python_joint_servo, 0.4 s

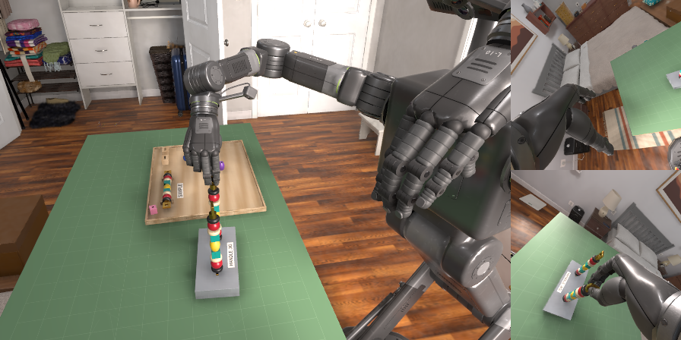R joints 109 64 -102 102 119 -59 -35, 455 -237 212, 2 3 -100, 40 92 3, 1, tips 15 38 124, 23 53 126, 6 54 125, -10 43 56, -22 42 51. L joints 131 54 -76 113 98 -104 60, 362 218 439, 0 0 -100, -100 0 0, 96, tips 15 12 123, 21 -106 124, 4 -106 125, -13 -107 122, -28 -104 102. Torso joints 320. Base. Camera 665 437 643, -37 -78 -51, -91 43 0
right.servo_j([1.909, 1.119, -1.780, 1.774, 2.084, -1.035, -0.614])
right.gripper.move(0.001)
right.move_thumb(0.015, 0.038, 0.124)
right.move_index(0.023, 0.053, 0.126)
right.move_middle(0.006, 0.054, 0.125)
right.move_ring(-0.010, 0.043, 0.056)
right.move_little(-0.022, 0.042, 0.051)
left.servo_j([2.284, 0.944, -1.332, 1.975, 1.709, -1.816, 1.052])
left.gripper.move(0.096)
left.move_thumb(0.015, 0.012, 0.123)
left.move_index(0.021, -0.106, 0.124)
left.move_middle(0.004, -0.106, 0.125)
left.move_ring(-0.013, -0.107, 0.122)
left.move_little(-0.028, -0.104, 0.102)
torso.move(0.320)
base.move(0.000, 0.000, 0.000)

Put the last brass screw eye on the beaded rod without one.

right.servo_j([2.022, 1.162, -1.894, 1.928, 1.810, -0.905, -0.109])
right.gripper.move(0.000)
right.move_thumb(0.018, 0.053, 0.119)
right.move_index(0.022, 0.045, 0.123)
right.move_middle(0.005, 0.047, 0.121)
right.move_ring(-0.010, 0.042, 0.056)
right.move_little(-0.021, 0.041, 0.051)
